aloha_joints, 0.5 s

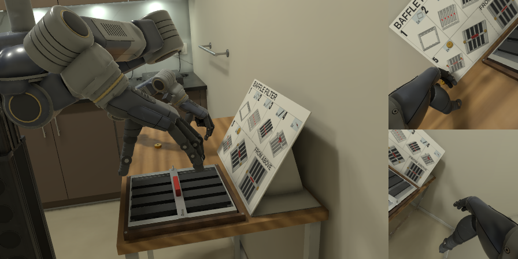R joints 7 113 76 104 -80 -110 -107, 329 -472 1137, 0 0 -100, 100 0 0, 96, tips 15 -12 123, 21 106 124, 4 106 125, -13 107 122, -28 104 102. L joints 50 50 -74 109 37 -81 26, 497 149 934, 0 0 -100, -96 28 0, 37, tips 15 -21 124, 23 -73 126, 6 -73 125, -10 -40 66, -21 -39 60. Torso joints 586. Base. Camera 317 -968 1370, 14 93 -34, 98 -17 -7
[0.871, 0.869, -1.283, 1.896, 0.642, -1.418, 0.450, 0.39, 0.015, -0.021, 0.124, 0.023, -0.073, 0.126, 0.006, -0.073, 0.125, -0.010, -0.040, 0.066, -0.021, -0.039, 0.060, 0.122, 1.969, 1.333, 1.820, -1.399, -1.928, -1.867, 1.00, 0.015, -0.012, 0.123, 0.021, 0.106, 0.124, 0.004, 0.106, 0.125, -0.013, 0.107, 0.122, -0.028, 0.104, 0.102, 0.586, 0.000, 0.000, 0.000]

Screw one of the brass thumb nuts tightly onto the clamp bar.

[0.727, 1.038, -1.148, 1.436, 0.861, -1.218, 0.151, 0.39, 0.015, -0.020, 0.125, 0.023, -0.073, 0.126, 0.006, -0.073, 0.125, -0.010, -0.040, 0.066, -0.020, -0.039, 0.060, 0.123, 1.970, 1.332, 1.822, -1.400, -1.929, -1.869, 1.00, 0.015, -0.012, 0.123, 0.021, 0.106, 0.124, 0.004, 0.106, 0.125, -0.013, 0.107, 0.122, -0.028, 0.104, 0.102, 0.586, 0.000, 0.000, 0.000]
